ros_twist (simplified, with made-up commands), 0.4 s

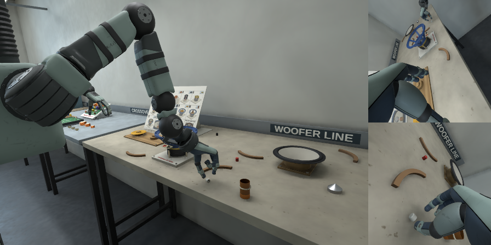R 441 -341 33, 0 -15 -99, 91 -40 6, 13, tips 12 21 105, 12 58 106, 6 36 62, -8 34 55. L 411 321 173, 1 0 -100, -34 94 -1, 81, tips 13 18 100, 17 -93 103, 3 -97 101, -11 -97 98. Base. Camera -45 -718 351, 70 68 -23, 68 -73 -7

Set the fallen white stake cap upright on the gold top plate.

right_twist: {linear: {x: 0.001, y: -0.004, z: -0.004}, angular: {x: 0.00, y: 0.00, z: 0.00}}
right_gripper: {position: 0.013}
right_thumb: {thumb_x: 0.000, thumb_y: 0.000, thumb_z: 0.000}
right_index: {index_x: 0.000, index_y: 0.000, index_z: 0.000}
right_middle: {middle_x: 0.000, middle_y: 0.000, middle_z: 0.000}
right_ring: {ring_x: 0.000, ring_y: 0.000, ring_z: 0.000}
left_twist: {linear: {x: 0.000, y: 0.000, z: 0.000}, angular: {x: 0.00, y: 0.00, z: 0.00}}
left_gripper: {position: 0.081}
left_thumb: {thumb_x: 0.000, thumb_y: 0.000, thumb_z: 0.000}
left_index: {index_x: 0.000, index_y: 0.000, index_z: 0.000}
left_middle: {middle_x: 0.000, middle_y: 0.000, middle_z: 0.000}
left_ring: {ring_x: 0.000, ring_y: 0.000, ring_z: 0.000}
cmd_vel: {linear: {x: 0.000, y: 0.000}, angular: {z: 0.000}}
